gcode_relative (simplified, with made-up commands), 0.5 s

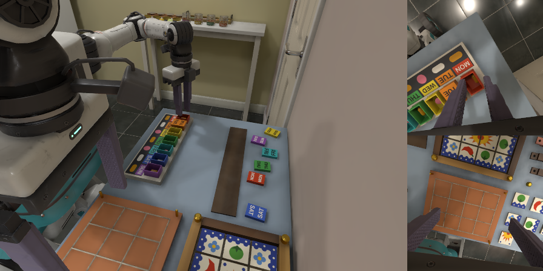R 318 -209 224, 0 0 -100, 0 -100 0, 128. L 313 343 57, 0 0 -100, 50 86 0, 32. Base. Camera 474 -357 504, -9 78 -62, 99 14 3

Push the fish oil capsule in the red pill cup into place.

T2 G91 G1 X1.5 Y17.6 Z-5.9 A-0.1 B0.1 C22.0 S32.4
